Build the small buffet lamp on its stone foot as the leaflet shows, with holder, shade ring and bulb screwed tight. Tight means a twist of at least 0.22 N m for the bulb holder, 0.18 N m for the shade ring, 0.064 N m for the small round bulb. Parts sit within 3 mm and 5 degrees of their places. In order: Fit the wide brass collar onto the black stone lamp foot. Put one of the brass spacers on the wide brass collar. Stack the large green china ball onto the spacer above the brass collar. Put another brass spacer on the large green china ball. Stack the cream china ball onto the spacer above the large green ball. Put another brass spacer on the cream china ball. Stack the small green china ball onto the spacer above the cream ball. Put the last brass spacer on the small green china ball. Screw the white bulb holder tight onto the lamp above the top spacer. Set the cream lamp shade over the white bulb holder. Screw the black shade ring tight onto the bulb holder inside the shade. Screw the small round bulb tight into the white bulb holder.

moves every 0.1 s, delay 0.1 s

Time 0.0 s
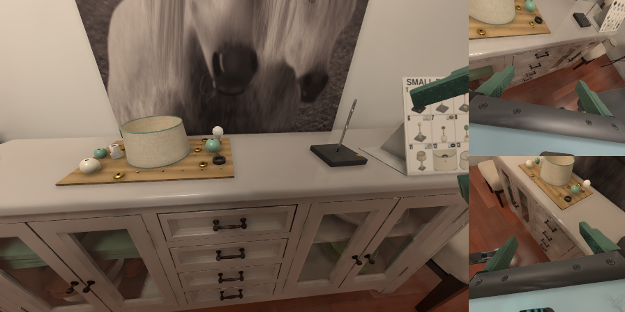C529 R540511283434555551541469586110e622543248 L432520270555558560582477447110e353547245 E512529

hold
R500498500 L500498500
R500494499e500494499 L500494499e500495499
R500489499e500489497 L500489499e500490499
R500484499e500484496 L500485499e500485498
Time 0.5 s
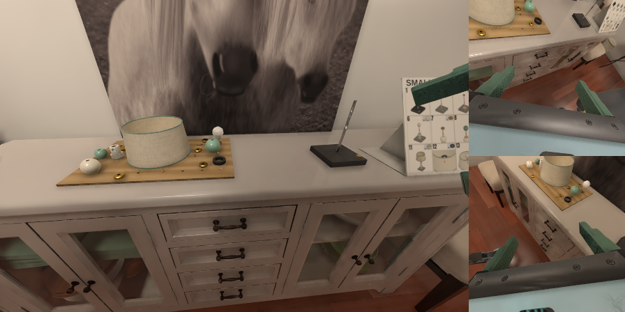C530 R540511283434555551541469586110e622543249 L432520270555558560582477447110e353547245 E512529

R500480499e499480496 L500481500e499481497
R500476500e499477497 L500476500501500500500e499477495
R500474500501500500500e498476498 L500474500e499475494
R500479500e498481498 L500479499e499479495
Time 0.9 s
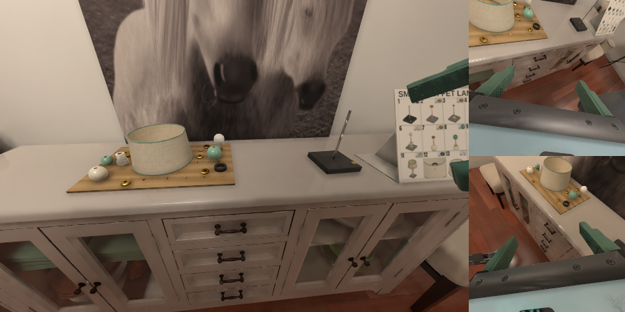C529 R540510285434555551541469586110e622543249 L433519273555557561582478447110e353547246 E512529

R500482500e499482497 L500481500e499482497
R500479500e499479497 L500479500e499479497
R500477500e499478497 L500478500e499478497
R500478500e499478497 L500478500e499478497
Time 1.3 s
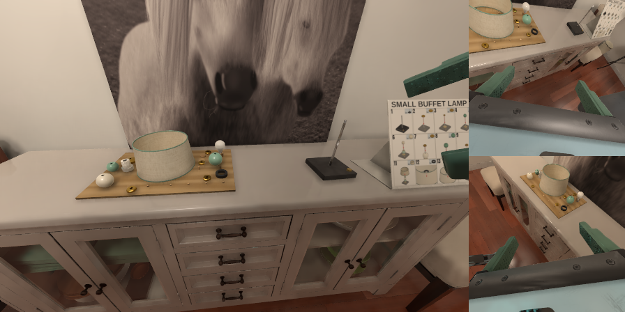C529 R541509287434555551541469586110e622543251 L433518275555557561582478447110e353547246 E512529

R500478500e500478496 L500478500e499478497
R500478500e500478496 L500478500e499478497
R500476499e499477497 L500476500e499477496
R500478500e499478496 L500478500e499478497
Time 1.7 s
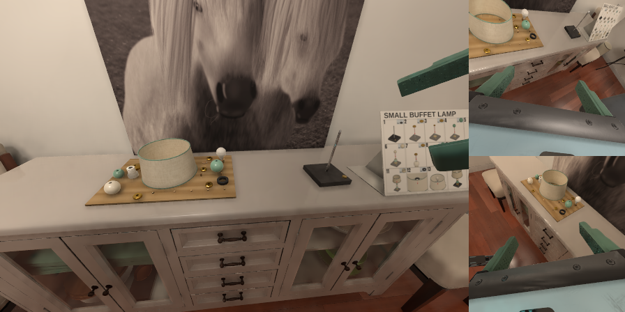C529 R541510290434555551541469586110e622543252 L434519277555557561582478447110e353547248 E512529

R500478500e499478496 L500478499e499479497
R500476500e499476495 L500476500e499477496
R500476499e499476495 L500476500e499477496
R500478499e500477494 L500478500e499479497
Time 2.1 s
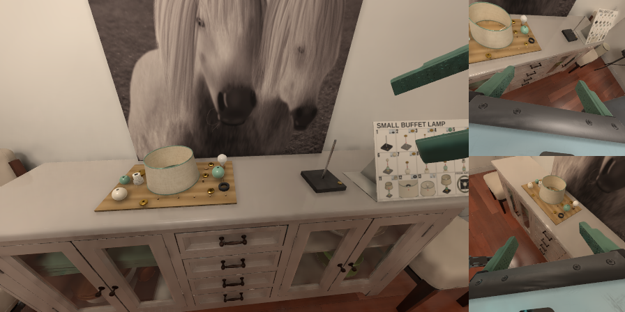C529 R542510293434555551541469586110e622543254 L434519281555557561582478447110e354547249 E512529

R500481500e500480494 L500481500e499481497
R500483500e500482494 L500482500e499483497
R500482500e499482494 L500483500e499483497
R500483501e500482492 L500482500e500483497
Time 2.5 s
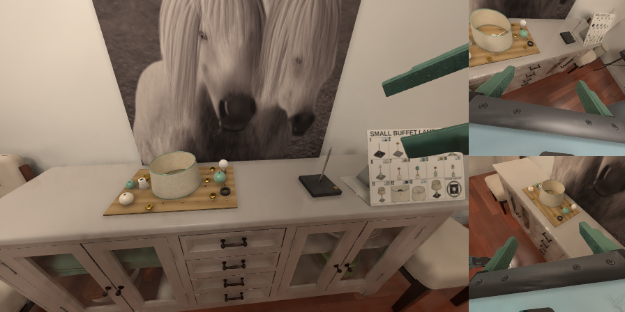C529 R543511297434555551541469586110e623544255 L435520284555557561582478447110e354548252 E512529

R500486502e500484490 L500486501e500486499
R501492502e501489491 L500491501e501491501
R501498502499500500500e501495495 L500497502499500500500e502497501
R501502502 L500500502
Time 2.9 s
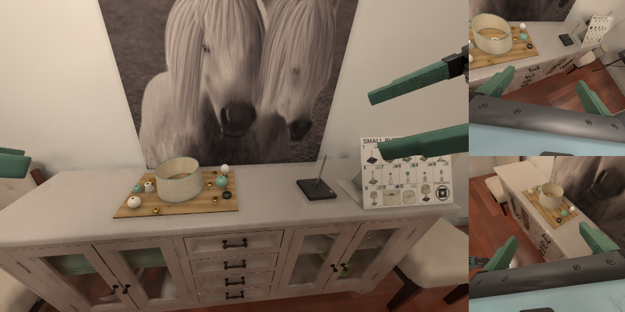C529 R544516303434555551541469586110e624546257 L436525290555558561582478447110e355551257 E512529

L500499501
R499498499
hold
hold
